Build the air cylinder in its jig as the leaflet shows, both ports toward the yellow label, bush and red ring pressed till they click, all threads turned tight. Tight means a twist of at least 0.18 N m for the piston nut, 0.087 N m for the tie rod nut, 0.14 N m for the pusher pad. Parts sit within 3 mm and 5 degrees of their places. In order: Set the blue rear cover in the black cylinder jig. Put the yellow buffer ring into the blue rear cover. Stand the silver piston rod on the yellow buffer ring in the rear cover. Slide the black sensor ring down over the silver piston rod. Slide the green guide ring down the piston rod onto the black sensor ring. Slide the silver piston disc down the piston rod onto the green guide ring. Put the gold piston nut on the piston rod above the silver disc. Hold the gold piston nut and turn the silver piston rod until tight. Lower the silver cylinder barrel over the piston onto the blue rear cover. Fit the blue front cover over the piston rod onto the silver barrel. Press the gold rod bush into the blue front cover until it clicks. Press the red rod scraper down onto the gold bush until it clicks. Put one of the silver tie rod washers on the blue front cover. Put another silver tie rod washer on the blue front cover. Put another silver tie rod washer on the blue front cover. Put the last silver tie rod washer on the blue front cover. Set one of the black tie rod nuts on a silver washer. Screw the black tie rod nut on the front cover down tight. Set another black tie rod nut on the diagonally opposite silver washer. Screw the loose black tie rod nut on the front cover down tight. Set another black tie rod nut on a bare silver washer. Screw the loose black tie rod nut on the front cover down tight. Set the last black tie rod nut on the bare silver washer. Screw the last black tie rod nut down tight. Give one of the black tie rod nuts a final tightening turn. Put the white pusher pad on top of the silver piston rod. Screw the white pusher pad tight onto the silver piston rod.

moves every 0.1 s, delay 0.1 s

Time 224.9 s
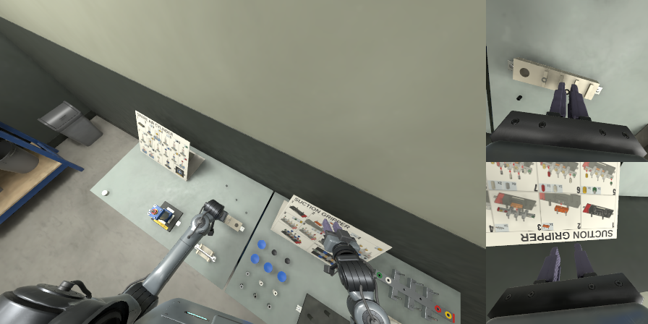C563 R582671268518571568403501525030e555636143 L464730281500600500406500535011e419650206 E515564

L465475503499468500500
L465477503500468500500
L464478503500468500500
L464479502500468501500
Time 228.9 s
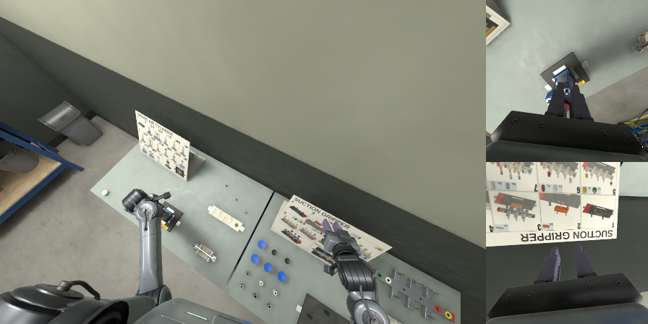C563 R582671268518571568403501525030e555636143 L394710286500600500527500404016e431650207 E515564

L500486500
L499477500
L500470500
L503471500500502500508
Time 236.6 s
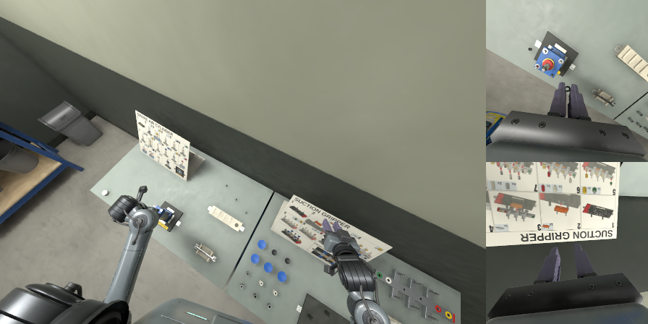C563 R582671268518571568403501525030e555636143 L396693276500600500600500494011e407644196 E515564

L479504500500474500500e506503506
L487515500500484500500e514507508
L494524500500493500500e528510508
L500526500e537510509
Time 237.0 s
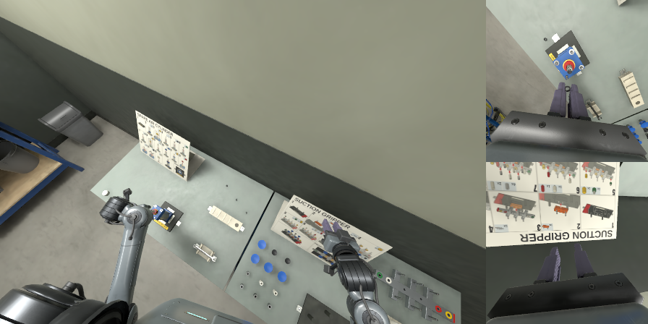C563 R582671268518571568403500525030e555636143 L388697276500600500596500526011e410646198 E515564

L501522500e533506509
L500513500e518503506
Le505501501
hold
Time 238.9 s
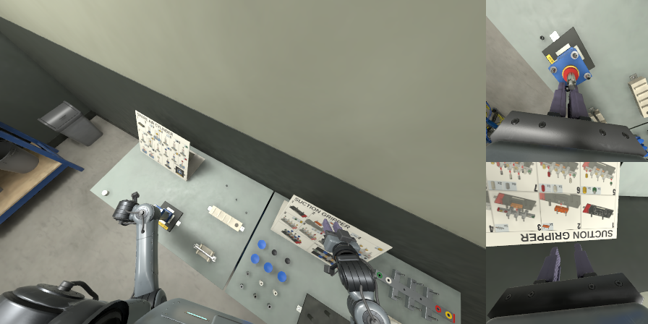C563 R582671268518571568403501525030e555636143 L388709276499600499597501526011e428650205 E515564

hold
L500498500
L500490500
L499481500
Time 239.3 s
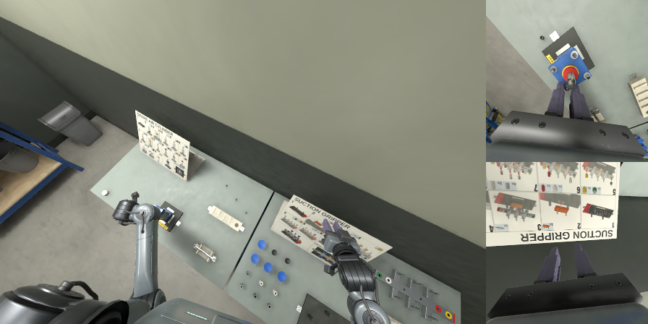C563 R582671268518571568403501525030e556636143 L388709276499600499596501526016e428650205 E515564

L498473500
L500469500501500499504
L498469501500502499500
L494473502500506500500
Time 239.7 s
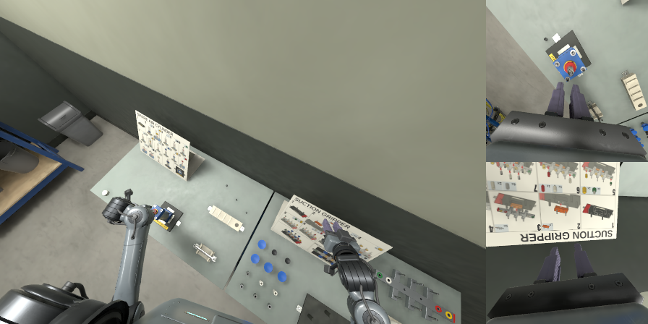C563 R582671268518571568403501525030e556636143 L388696276500600500597500526016e414647199 E515564

L483483507500514500500
L474495511500521499500
L466509514500527499500
L462521515500530500500
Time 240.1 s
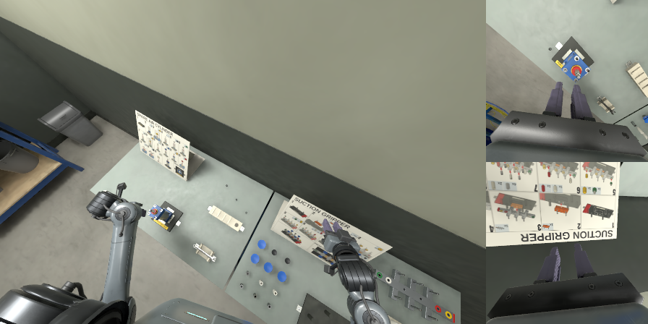C564 R582671268518571568403501525030e556636143 L379691279500600500600500501020e408646201 E515564

L464531514500529501500
L468538512500526501500
L474544509500521501500
L480548507500516501500
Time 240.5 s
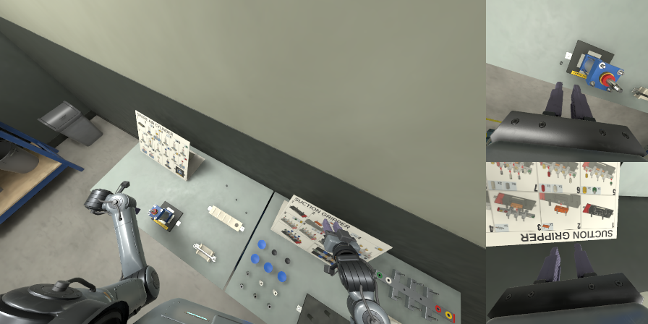C563 R582671268518571568403501525030e555636143 L364706285500600500592500461020e418651219 E515564

L488548505500511501500
L494546503500506501500
L498542501
L499536500
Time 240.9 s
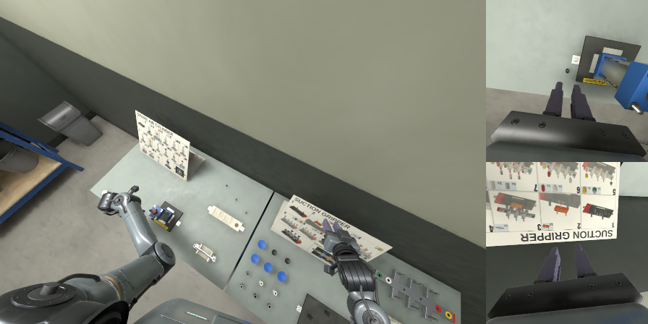C563 R582671268518571568403501525030e555636143 L359726287501600500585499448020e427651236 E515564

L500529500
L500522500
L500512500
hold
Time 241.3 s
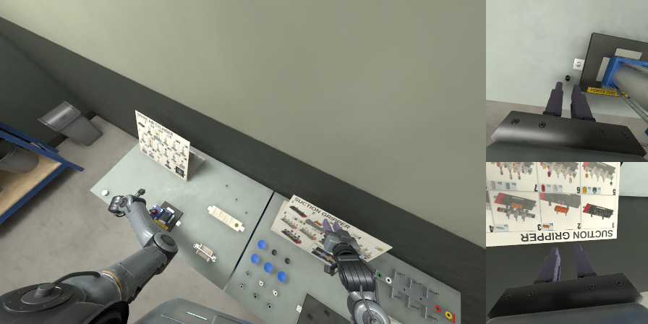C563 R582671268518571568403501525030e555636143 L359738287500600500585500448020e428650243 E515564

hold
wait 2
L499500499
hold
hold
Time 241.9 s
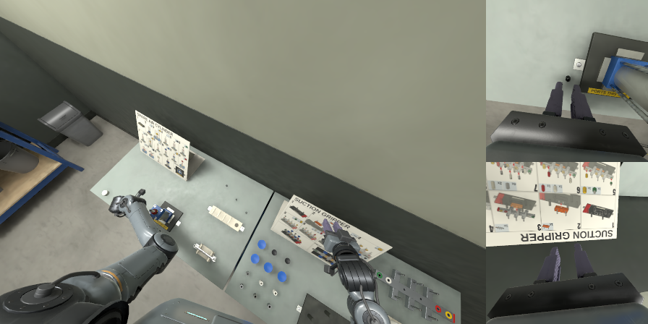C563 R582671268518571568403501525030e556636143 L359738287500600500585500448020e428649243 E515564

hold
L500491500
L500481500
L500473500
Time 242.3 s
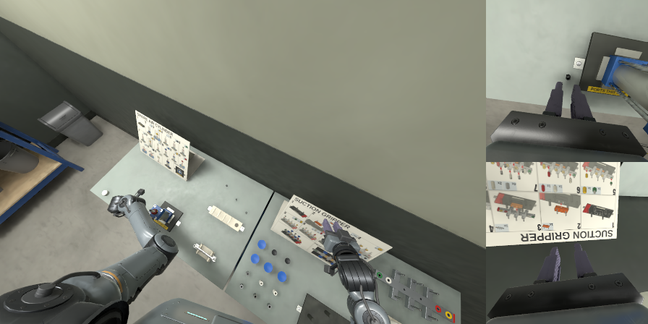C563 R582671268518571568403501525030e556636143 L359735286499600500585500448020e428650242 E515564

L500467500500502500508
L503462503499508500500
L507461506498515501500
L512467509497523502500
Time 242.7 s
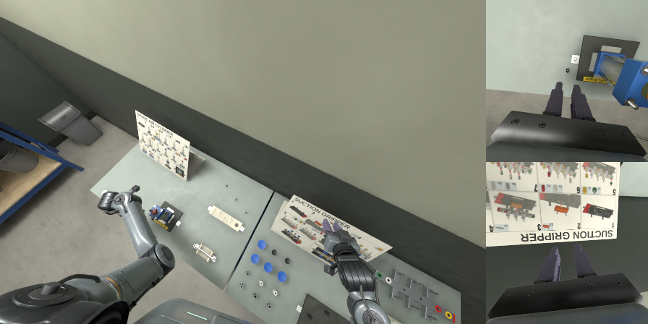C564 R582671268518571568403501525030e556636143 L360720288498600499581501441020e427651234 E515564

L515475511496529504500
L517481513496532505500
L517485513496532504500
L516487514498532503500
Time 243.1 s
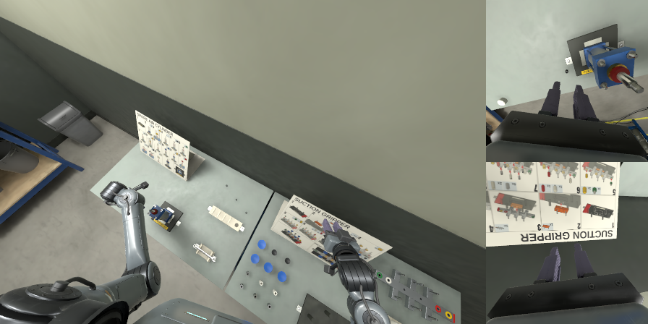C564 R582671268518571568403501525030e556636143 L367709293490599496548501412028e419651222 E515564

L516489514499533502500
L517491514500533502500
L517492515500532502500
L517493515500532501500
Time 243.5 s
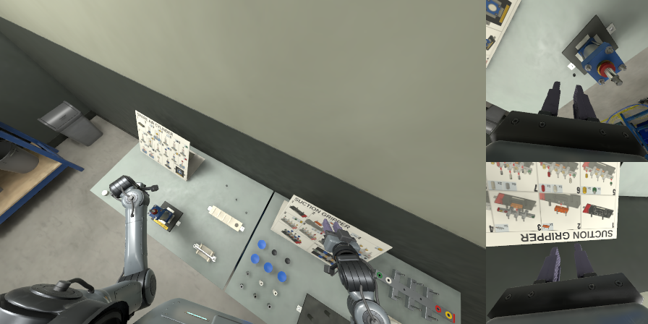C563 R582671268518571568403501525030e556636143 L374704299485599500500500400028e417651218 E515564

L517493515500532500500
L518495515500532499500
L518496515500532499500
L519496515500532499500
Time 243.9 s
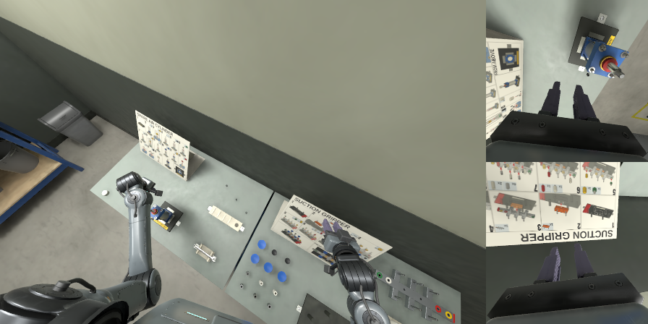C564 R582671268518571568403501525030e556636143 L382702305487599507452500412028e420651218 E515564

L519496514499532499500
L518497514499532499500
L518498514499533499500
L519498513499533499500
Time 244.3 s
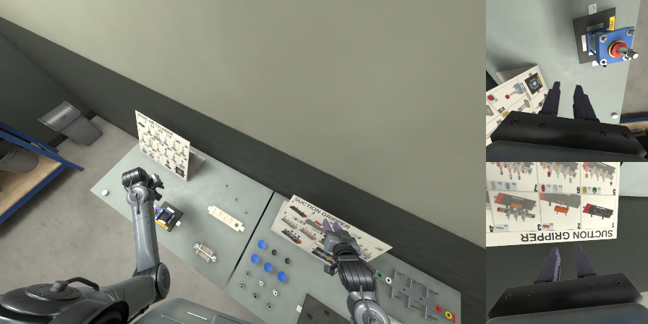C563 R582671268518571568403501525030e555636143 L390700312493599511416500446028e426652221 E515564

L519499513499532499500
L518499514499532500500
L518500514499532500500
L518501513499532500500
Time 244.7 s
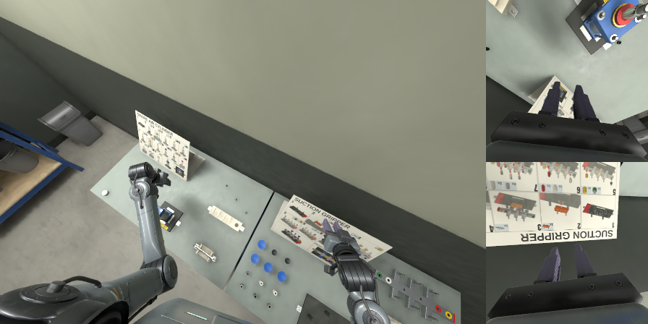C563 R582671268518571568403501525030e555636143 L398700318499599511400500494028e431652227 E515564

L518501513499532500500
L518501513499532500500
L518501513499532500500
L518503513499532500500
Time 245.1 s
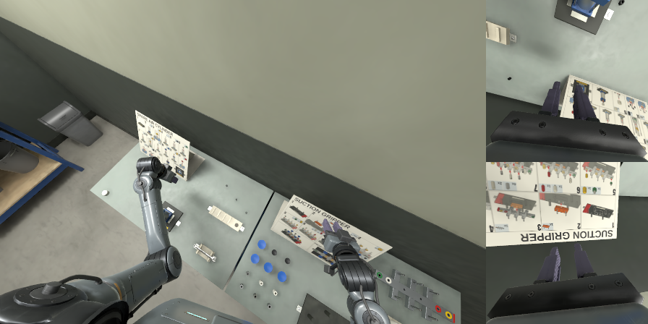C563 R582671268518571568403501525030e555636143 L406700324504600509409500542028e433651233 E515564

L518504513499532500500
L518504513499532501500
L518505513499532501500
L516508512499532502500
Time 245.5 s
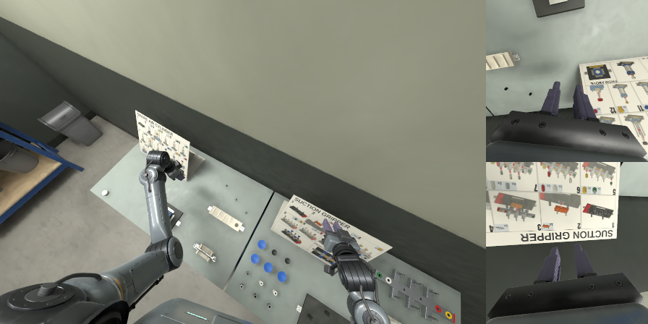C563 R582671268518571568403501525030e555636143 L414702329506600504440500580028e433650240 E515564

L516509513499532503500
L516512512499531504500
L515515512499529504500
L511518509500522503500e482494514
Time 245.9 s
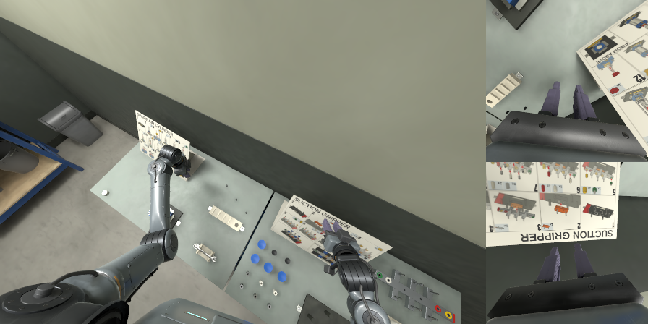C563 R582671268518571568403501525030e556636143 L421707335502600500485500599028e429648247 E515564

L506518506500513501500
L502511502500506500500
L501504500
hold
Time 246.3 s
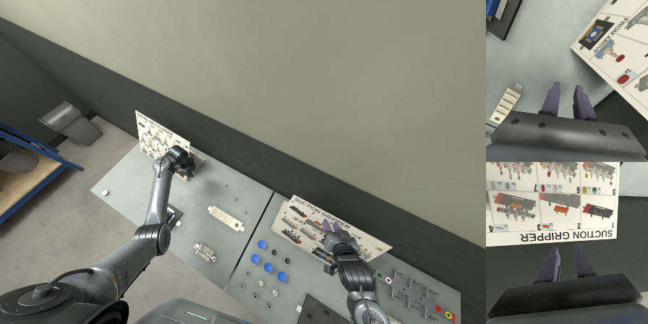C563 R582671268518571568403501525030e555636143 L424713337500600499503501600028e422646252 E515564

hold
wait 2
B498502500
B492506500
B483513500
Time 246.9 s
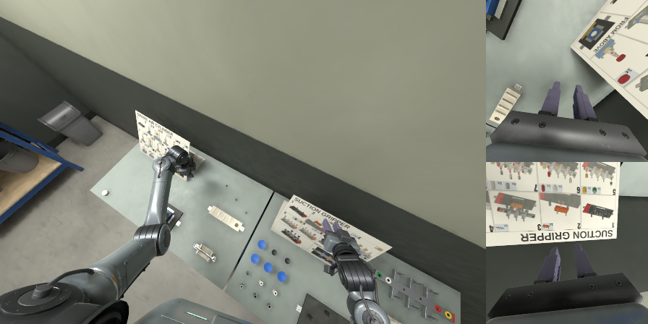C563 R582671268518571568403501525030e555636143 L424713337500600500503500600028e422647251 E515564

B475520500
B467526500
B460532500
B455536500
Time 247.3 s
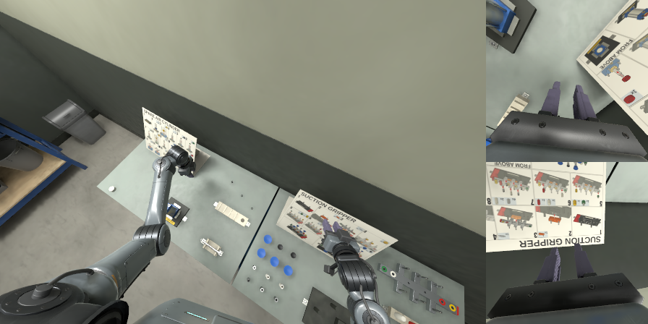C564 R585671266518571568403501525030e557636141 L426713336500600500503500600028e425647250 E515564

B452538499
B450540499
B449541500
B449540500
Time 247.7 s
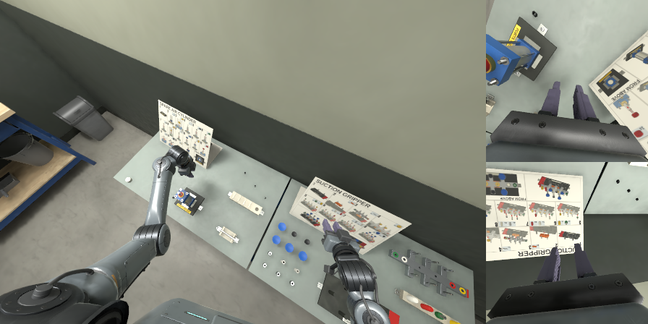C564 R586671265518571568403501525030e559636140 L427713334500600500503500600028e425646248 E515564

B452538500
B457534500
B462530500
B468526500
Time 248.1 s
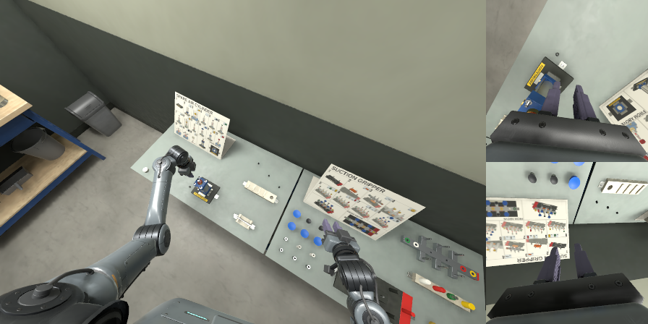C564 R583671264518571568403500525030e555636139 L424713334500600500504500600028e423646249 E515564

R501500500 B475520500
B483513500
B492506500
hold
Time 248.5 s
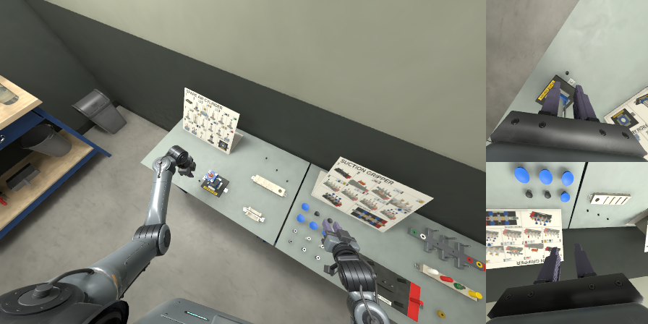C563 R585671265518571568403500526030e558636140 L427714335500600500504500600028e425647250 E515564

hold
hold
hold
hold
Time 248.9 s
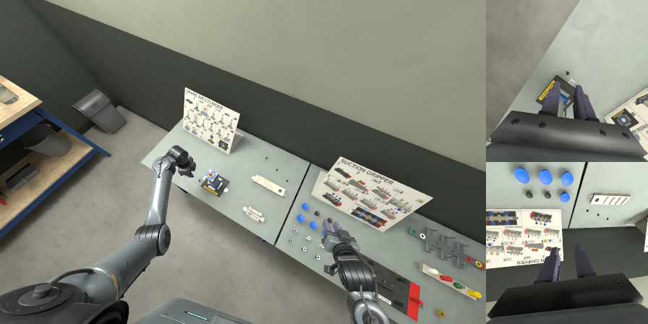C563 R586671266518571568403501526030e558637140 L428714336500600500504500600028e426647250 E515564

hold
L500506501
L501515502
L502525502
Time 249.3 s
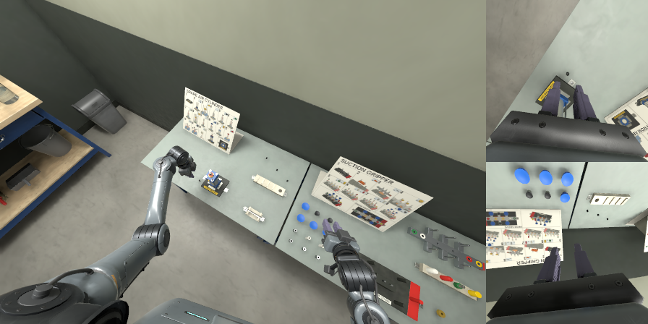C563 R586671266518571568403501526030e558637140 L428716336500600500504500600028e425647251 E515564

L502533502
L501538502
L500538501
L500530500
